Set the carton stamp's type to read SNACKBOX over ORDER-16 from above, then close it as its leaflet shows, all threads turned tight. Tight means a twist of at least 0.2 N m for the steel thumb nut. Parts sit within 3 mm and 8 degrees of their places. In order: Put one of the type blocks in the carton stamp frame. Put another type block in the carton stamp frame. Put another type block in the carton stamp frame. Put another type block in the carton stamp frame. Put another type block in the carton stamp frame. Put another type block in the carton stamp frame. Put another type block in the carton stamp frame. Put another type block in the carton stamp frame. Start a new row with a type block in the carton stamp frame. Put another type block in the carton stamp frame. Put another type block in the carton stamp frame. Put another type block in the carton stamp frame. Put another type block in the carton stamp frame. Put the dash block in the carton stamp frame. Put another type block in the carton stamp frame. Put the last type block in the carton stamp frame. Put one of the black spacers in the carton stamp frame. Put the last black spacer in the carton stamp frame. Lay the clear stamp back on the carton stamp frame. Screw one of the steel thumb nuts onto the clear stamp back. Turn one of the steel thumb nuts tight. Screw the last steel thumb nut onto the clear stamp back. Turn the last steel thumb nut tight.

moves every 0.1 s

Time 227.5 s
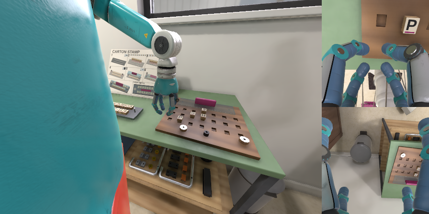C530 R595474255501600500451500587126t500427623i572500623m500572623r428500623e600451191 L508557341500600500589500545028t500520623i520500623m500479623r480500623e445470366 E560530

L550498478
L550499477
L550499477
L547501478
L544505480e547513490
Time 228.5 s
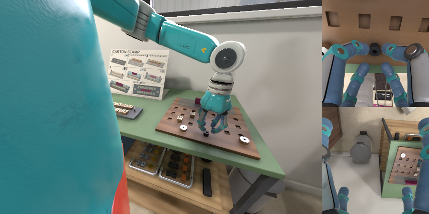C530 R595474255501600500451500587126t500427623i572500623m500572623r428500623e600451191 L541563326500600500589500545028t500520623i520500623m500479623r480500623e483487362 E560530

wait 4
L499498500
hold
L499498499
L499498499
hold
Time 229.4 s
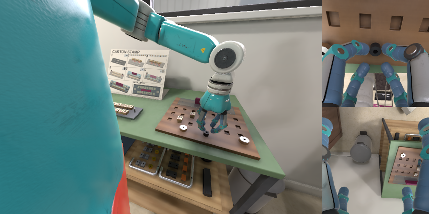C530 R595474255501600500451500587126t500427623i572500623m500572623r428500623e600451191 L541563326500600500589500545028t500520623i520500623m500479623r480500623e483486362 E560530

L499500500
L499506499
L499511499
L499512499
L499510499
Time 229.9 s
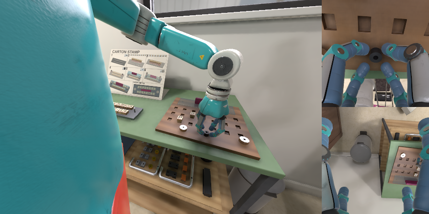C530 R595474255501600500451500587126t500427623i572500623m500572623r428500623e600451191 L541568326500600500589500545028t500520623i520500623m500479623r480500623e483489362 E560530

L499506499
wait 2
Lt500498500i498500500m500501500r502500500
Lt500494500i495500500m500504500r505500500
hold
Lt500494500i495500500m500504500r505500500
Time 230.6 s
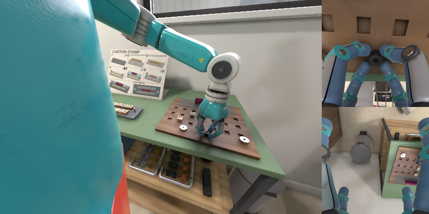C530 R595474255501600500451500587126t500427623i572500623m500572623r428500623e600451191 L540569326500600500589500545021t500516623i517500623m500482623r483500623e483490362 E560530

Lt500494500i495500500m500505500r505500500
Lt500494500i495500500r505500500
Lt500494500i494500500m500505500r505500500
Lt500495497i493500497m500506497r507500497
Lt500490493i484500491m500515492r516500491
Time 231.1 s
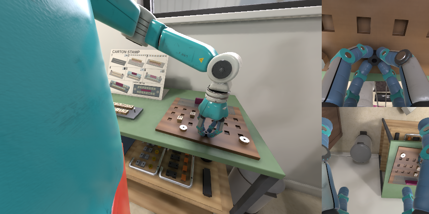C530 R595474255501600500451500587126t500427623i572500623m500572623r428500623e600451191 L541569326500600500589500545013t500511625i513500625m500485624r487500624e483490362 E560530

Lt500484489i477500484m500523485r523500484
Lt500483489i476500483m500524485r524500483
Lt500484490i477500484m500523485r523500484
hold
hold
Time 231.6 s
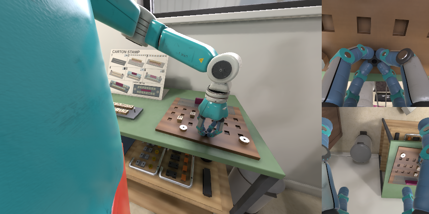C530 R595474255501600500451500587126t500427623i572500623m500572623r428500623e600451191 L540569326500600500589500545011t500510623i512500623m500486622r488500623e483490362 E560530

L499489500m500522486
L498479501
L490469505
L478466510
L465475517
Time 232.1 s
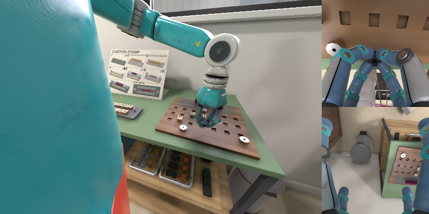C530 R595474255501600500451500587126t500427623i572500623m500572623r428500623e600451191 L536558328500600500589500545011t500510623i512500623m500486622r488500623e477483364 E560530

L454489522
L450498524
L451499525
L450499526
L450499526
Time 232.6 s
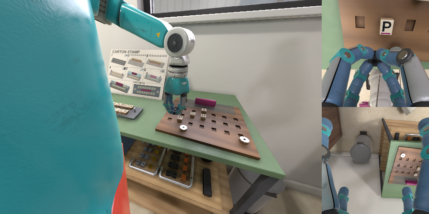C530 R595474255501600500451500587126t500427623i572500623m500572623r428500623e600451191 L511556341500600500589500545011t500510623i512500623m500486622r488500623e450473367 E560530

L449499526
L451499525
L451499525
L450500525
L452500524
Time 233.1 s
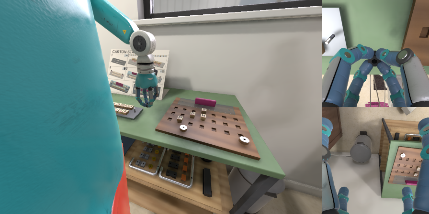C530 R595474255501600500451500587126t500427623i572500623m500572623r428500623e600451191 L485556355500600500589500545011t500510623i512500623m500486622r488500623e427459359 E560530

L455501522
L469505516
L482509510
L493506504
hold
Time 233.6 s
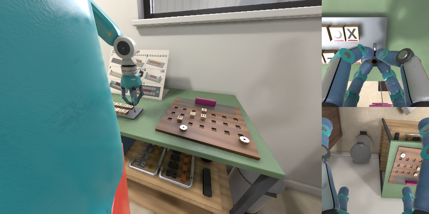C530 R595474255501600500451500587126t500427623i572500623m500572623r428500623e600451191 L470559363500600500590500545011t500510623i512500623m500486622r488500623e421453354 E560530

L499499499
hold
hold
L500501499
L500503498
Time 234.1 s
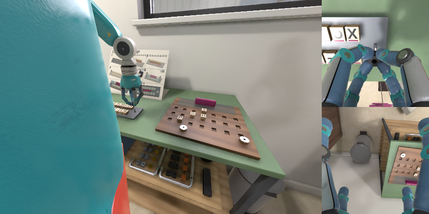C530 R595474255501600500451500587126t500427623i572500623m500572623r428500623e600451191 L470559362500600500589500545011t500510623i512500623m500486622r488500623e421453354 E560530

L500504498
L500504499
L499504499
L499504499
L499504500
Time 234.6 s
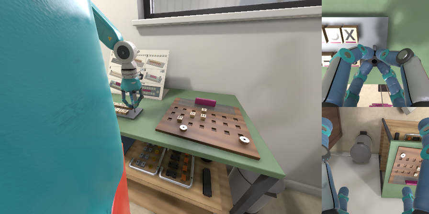C530 R595474255501600500451500587126t500427623i572500623m500572623r428500623e600451191 L470562362500600500589500545011t500510623i512500623m500486622r488500623e422455355 E560530

L500504500
L500504500
L500505500
L499504500
L499504500
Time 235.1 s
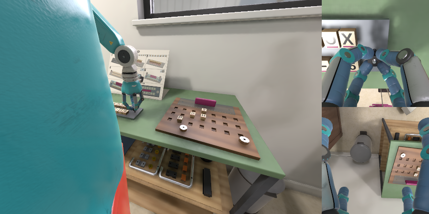C530 R595474255501600500451500587126t500427623i572500623m500572623r428500623e600451191 L470565362500600500589500545011t500510623i512500623m500486622r488500623e423457356 E560530

L500504499
L500504499
L500504500
L499504500
L499503499
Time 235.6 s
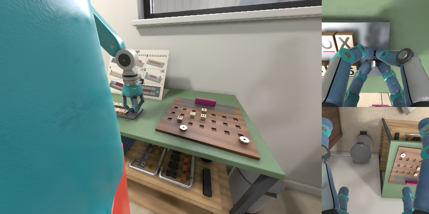C530 R595474255501600500451500587126t500427623i572500623m500572623r428500623e600451191 L470568362500600500589500545011t500510623i512500623m500486622r488500623e424459357 E560530

hold
hold
Lt500486491i478499485m500521487r522499486
Lt500493496i489500494m500511495r511500494
L499498500t500501500i500500501m500500501r500500501
L499497500t500502500i501500500m500498500r498500500
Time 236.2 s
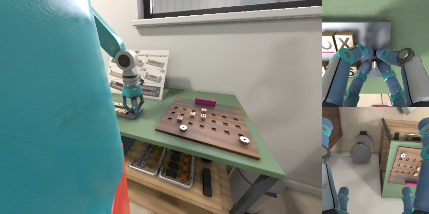C530 R595474255501600500451500587126t500427623i572500623m500572623r428500623e600451191 L470568362500600500589500545014t500512623i513500624m500485623r487500624e424459357 E560530

L500496500t500502500i502500500m500497500r498500500
L500490500t500503500i503500499m500497499r497500499
L501482500t500509499i509500499m500491499r491500499
L507474501500498500500t500514500i513500500m500488500r487500500
L516471503500494500500m500491500
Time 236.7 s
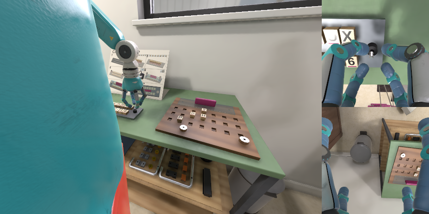C530 R595474255501600500451500587126t500427623i572500623m500572623r428500623e600451191 L473560363500600500588500547034t500523623i523500623m500476623r477500623e422455355 E560530

L524480504499489500500m500495501
L530491505499484500500r497500500
L533497506500482500500t500501500
L533498507500482500500e521514513
L532499506500482500500
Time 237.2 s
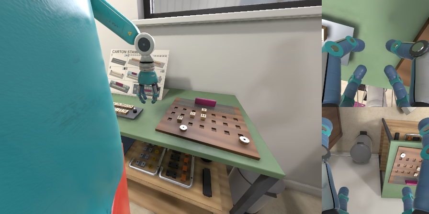C530 R595474255501600500451500587126t500427623i572500623m500572623r428500623e600451191 L489556366500600499571500571042t500527623i528500623m500472623r472500623e429460360 E560530

L533498506501482500500
L532499506500482500500
L533499506500482500500
L533499506500482500500
L532498506500482500500
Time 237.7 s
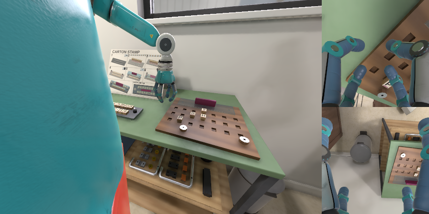C530 R595474255501600500451500587126t500427623i572500623m500572623r428500623e600451191 L507557369500600499543501590042t500527623i528500623m500472623r472500623e442468365 E560530

L533498506500482500500
L533498506501482500500
L532499506501482500500
L533499506500482499500
L532499506500482499500
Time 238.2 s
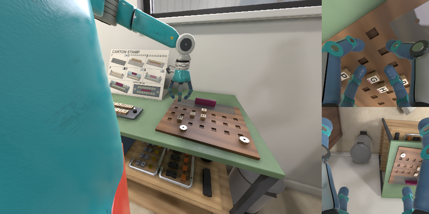C530 R595474255501600500451500587126t500427623i572500623m500572623r428500623e600451191 L525557372500600499511501599042t500527623i528500623m500472623r472500623e456475367 E560530

L533498506500482500500e530506499
L532498505500482500500
L532498505501482500500
L531499506501482500500
L533498507500482500500
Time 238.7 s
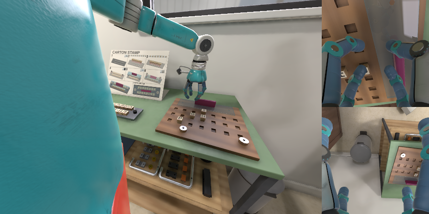C530 R595475255501600500451500587126t500427623i572500623m500572623r428500623e600452190 L542557376500600500477500597042t500527623i528500623m500472623r472500623e473480365 E560530

L533498506500483500500
L532499505501486500500
L528501504501491499500
L521502504
L511501502500500500500
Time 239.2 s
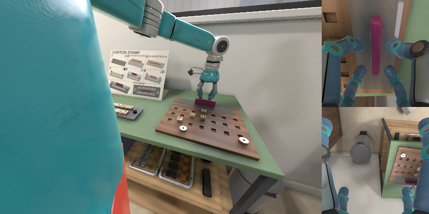C530 R595475255501600500451500587126t500427623i572500623m500572623r428500623e600452190 L556558378500600500460500592042t500527623i528500623m500472623r472500623e489484360 E560530

hold
hold
hold
L499505500
L499512499
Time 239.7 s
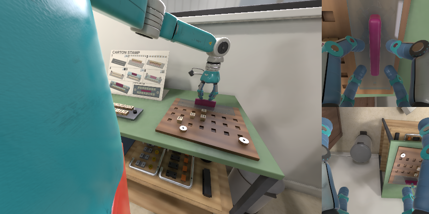C530 R595475255501600500451500587126t500427623i572500623m500572623r428500623e600452190 L557560378500600500461500592042t500527623i528500623m500472623r472500623e491485359 E560530

L498515499
L498513499
L499507499
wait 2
Lt500496500i495500500m500505500r504500500
Lt500495500r505500500
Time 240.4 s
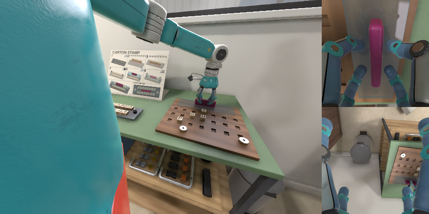C530 R595475255501600500451500587126t500427623i572500623m500572623r428500623e600452190 L557565378500600500461500592040t500527623i527500623m500473623r473500623e491488358 E560530

Lt500495500i494500500m500506500
Lt500495500i494500500m500506500r505500500
Lt500495500i494500500m500506500r505500500
Lt500495500i494500500m500506500r505500500
Lt500501500i494500500m500506500r505500500
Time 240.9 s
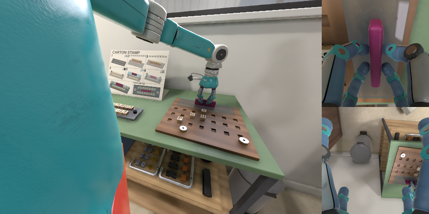C530 R595475255501600500451500587126t500427623i572500623m500572623r428500623e600452190 L557565378500600500461500592025t500520624i519500624m500481624r480500623e491488359 E560530

Lt500499499i498500499m500502499r501500499
Lt500490495i487500493m500514493r513500494
L499499500t500481490i476500485m500524485r524500486
Lt500480489i474500483m500527483r527500484
Lt500484492i478500487m500522487r522500488
Lt500486493i480500488m500521488r520500489
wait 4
L499497499
hold
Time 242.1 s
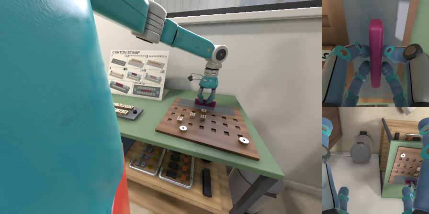C530 R595475255501600500451500587126t500427623i572500623m500572623r428500623e600452190 L557565378500600500461500592020t500518622i516500622m500484623r482500622e491488358 E560530

hold
hold
L500488500
L498477499
L490467494
L479464489t500485492i478501487m500522486r522501487
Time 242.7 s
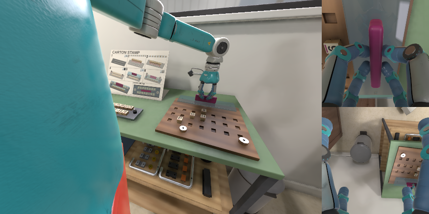C530 R595475255501600500451500587126t500427623i572500623m500572623r428500623e600452190 L555558377500600500461500592020t500518622i516500622m500484623r482500622e488484361 E560530

L465474483500499500500t500483491i476501485m500525484r525501485
L453488479t500481489i473501482m500527481r527501482
L446497480t500480488i472501481m500529480r529501481
L444499485500499500500i472501481r529501481
L443499489i472501481r528501481
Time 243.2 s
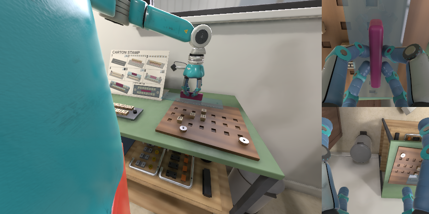C530 R595475255501600500451500587126t500427623i572500623m500572623r428500623e600452190 L532551368500600501460500591020t500517622i516500622m500484622r482500622e463474367 E560530

L442499493499499500500
L443498497
L442498499
L443499501500499500500
L442499503
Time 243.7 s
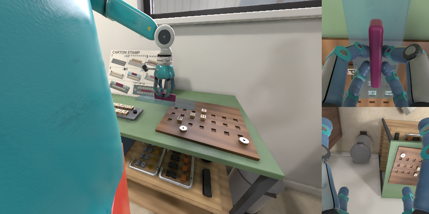C530 R595475255501600500451500587126t500427623i572500623m500572623r428500623e600452190 L501551367500600500458500591020t500517622i516500622m500484622r482500622e437464363 E560530

L442499504
L443498503
L444498503499499500500
L443499503e471477474
L443499504500499501500
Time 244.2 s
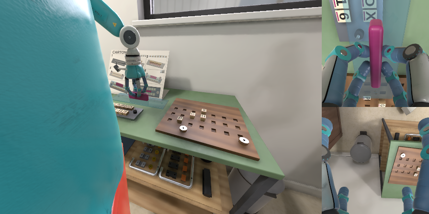C530 R595474255501600500451500587126t500427623i572500623m500572623r428500623e600452191 L471551369500600499457501590020t500517622i516500622m500484622r482500622e419450351 E560530

L444498504
L445498504500499500500
L448501503
L464505502
L480509501t500480489i472501481m499529480r529501481
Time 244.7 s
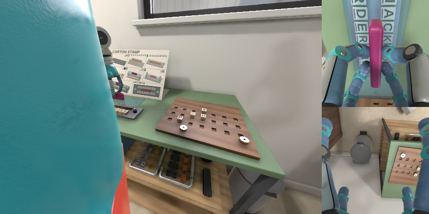C530 R595474255501600500451500587126t500427623i572500623m500572623r428500623e600451191 L444552371500600500456500590020t500517622i516500622m500484622r482500622e411441341 E560530

L492506500
hold
hold
hold
L500499500
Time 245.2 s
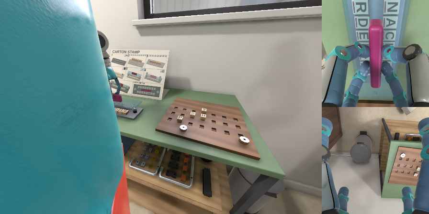C530 R595474255501600500451500587126t500427623i572500623m500572623r428500623e600451191 L442554371500600500456500590020t500517622i516500622m500484622r482500622e411442342 E560530

L499500500
L498500500500499501500
L498501500
L499503500i472501481m499529480r529501481
L499504499i472501481m499529480r529501481
